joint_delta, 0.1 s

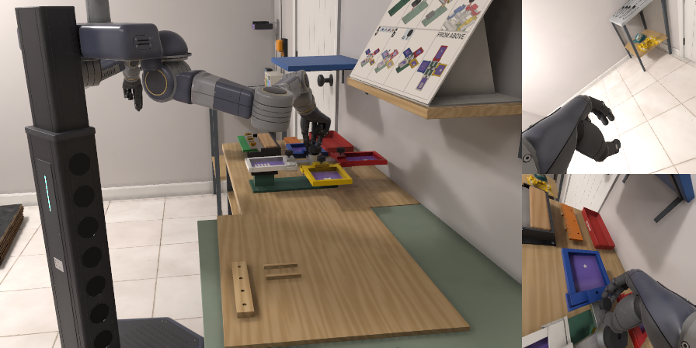R joints 72 80 -88 96 65 -59 25, 531 -335 110, -1 0 -100, 100 5 -1, 18, tips 16 29 124, 24 62 126, 5 61 126, -10 43 56, -22 42 51. L joints 78 72 -72 97 40 -93 61, 467 492 155, -1 0 -100, -58 -82 1, 34, tips 15 -22 124, 24 -71 125, 6 -71 125, -10 -41 66, -21 -39 60. Torso joints 535. Base. Camera -732 -1259 517, 71 64 -31, 67 -75 -2

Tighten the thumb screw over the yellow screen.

R448497497532345375818485t501512497i499492498m500495498r499500500l500500500 L500500500500500500500501t499501500i500500500m500500500r500500499l500500500 B500500500
